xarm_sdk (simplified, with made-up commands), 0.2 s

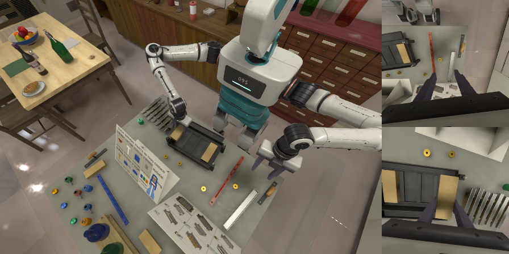R 398 -193 138, -3 -9 -100, 11 -99 9, 49. L 393 285 312, 16 2 -99, -14 99 0, 58. Base. Camera 697 203 986, -35 -37 -86, -66 75 -5
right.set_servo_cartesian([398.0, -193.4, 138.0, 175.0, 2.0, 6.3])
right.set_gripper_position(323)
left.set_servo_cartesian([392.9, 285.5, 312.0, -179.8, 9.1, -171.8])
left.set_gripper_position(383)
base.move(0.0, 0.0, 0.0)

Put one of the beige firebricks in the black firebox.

right.set_servo_cartesian([394.9, -190.4, 100.0, 175.0, 1.5, 7.8])
right.set_gripper_position(257)
left.set_servo_cartesian([392.9, 285.3, 311.8, -179.7, 9.1, -171.8])
